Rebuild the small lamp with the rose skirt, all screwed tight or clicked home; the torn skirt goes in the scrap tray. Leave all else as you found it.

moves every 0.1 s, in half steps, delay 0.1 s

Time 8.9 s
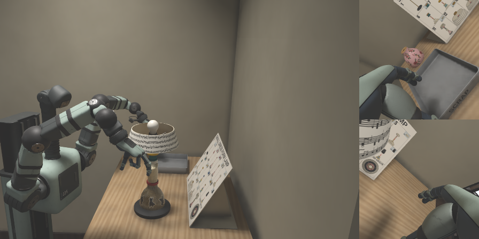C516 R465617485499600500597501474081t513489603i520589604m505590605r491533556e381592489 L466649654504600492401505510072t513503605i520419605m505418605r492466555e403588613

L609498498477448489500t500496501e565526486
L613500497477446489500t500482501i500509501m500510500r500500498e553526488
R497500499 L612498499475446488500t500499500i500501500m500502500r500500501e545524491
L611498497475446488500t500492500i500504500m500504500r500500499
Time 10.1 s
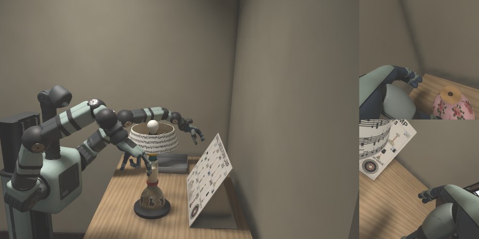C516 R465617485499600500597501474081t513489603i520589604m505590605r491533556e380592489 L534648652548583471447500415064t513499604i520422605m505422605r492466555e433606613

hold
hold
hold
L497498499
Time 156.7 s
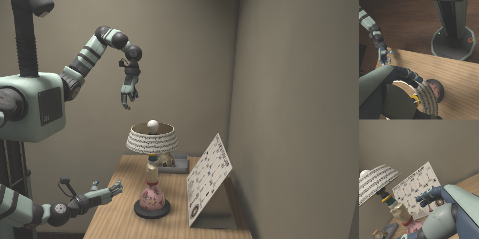C516 R442630485507500600600500493066t513500605i520579605m505578605r492534555e372589406 L450572563522587544537451578063t513499604i520423606m505423605r492466555e412506609

L486498525500484500500
L493498510
hold
hold
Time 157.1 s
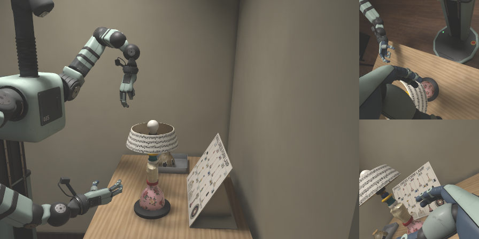C516 R442630485507500600600500493066t513500605i520579605m505578605r492534555e372589406 L448572568518587546530451582063t513499604i520423606m505423605r492466555e409508615

hold
hold
hold
hold
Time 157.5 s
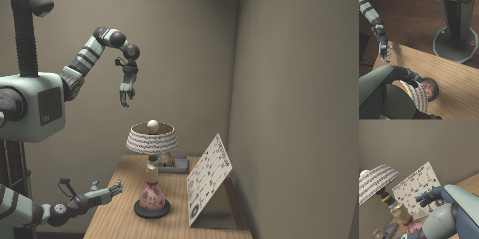C516 R442630485507500600600500493066t513500605i520579605m505578605r492534555e372589406 L448572568518587546530451582063t513499604i520423606m505423605r492466555e409508615

hold
hold
hold
hold
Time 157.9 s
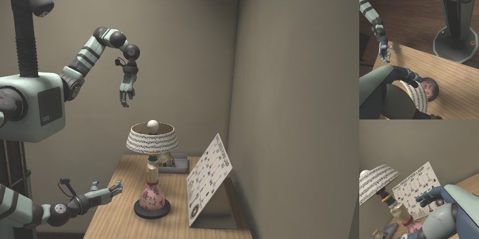C516 R442630485507500600600500493066t513500605i520579605m505578605r492534555e372589406 L448572568518587546530451582063t513499604i520423606m505423605r492466555e409508615

done
